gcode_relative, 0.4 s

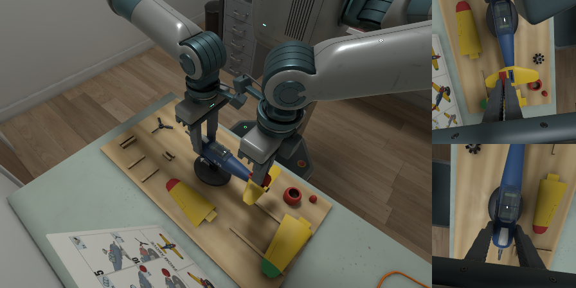R 545 61 908, 0 0 -100, 100 1 0, 42. L 561 241 966, 0 0 -100, -100 0 0, 4. Base. Camera 833 349 1427, -47 -40 -79, -67 74 2

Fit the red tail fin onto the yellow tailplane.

T1 G91 G1 X0.0 Y0.0 Z0.0 A0.0 B0.0 C0.0 S26.7
T2 G91 G1 X-9.8 Y0.0 Z-3.7 A0.5 B0.1 C0.5 S0.2
